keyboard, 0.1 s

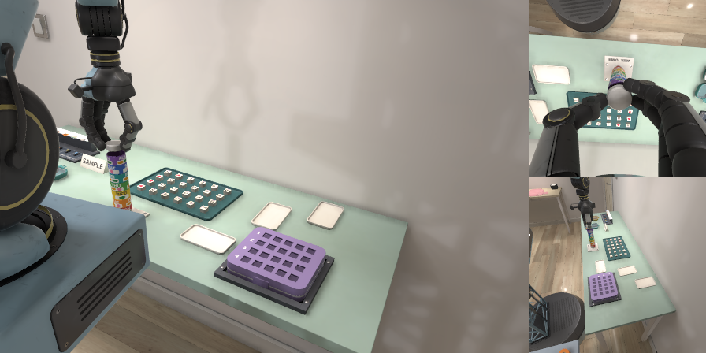R -340 334 832, 0 100 0, -90 0 44, 35, tips 0 -28 175, 30 17 176, 0 31 178, -30 95 176. Camera 552, 3 44 90, 100 -6 0

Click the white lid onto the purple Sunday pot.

> f2 x15
